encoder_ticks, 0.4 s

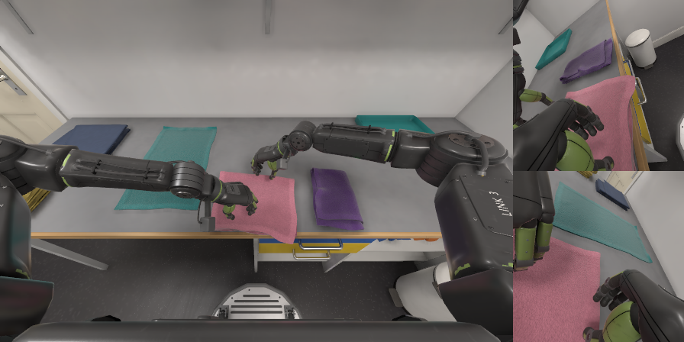R joints 88 31 -101 92 90 -42 -3, 510 -30 867, -2 -1 -100, 45 89 -2, 39, tips 15 20 124, 21 74 126, 4 74 126, -13 75 122, -28 76 109. L joints 93 44 -111 128 65 -40 25, 351 48 866, 0 2 -100, -36 93 2, 40, tips 15 -19 124, 21 -74 125, 4 -74 126, -12 -74 122, -27 -77 109. Torso joints 386. Base. Head 0 49. Camera 101 0 1352, 66 0 -75, 0 -100 0
3044,2404,898,3091,3072,1571,2008,39,15,20,124,21,74,126,4,74,126,-13,75,122,-28,76,109,3109,2544,781,3501,2785,1598,2331,40,15,-19,124,21,-74,125,4,-74,126,-12,-74,122,-27,-77,109,386,0,0,2048,2048,2602

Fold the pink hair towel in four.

2974,2331,956,2948,3195,1540,1731,39,15,20,124,21,74,126,4,74,126,-13,75,122,-28,77,109,3094,2477,753,3440,2883,1668,2137,39,15,-19,124,21,-74,125,4,-74,126,-12,-74,122,-27,-77,109,386,0,0,2048,2048,2602
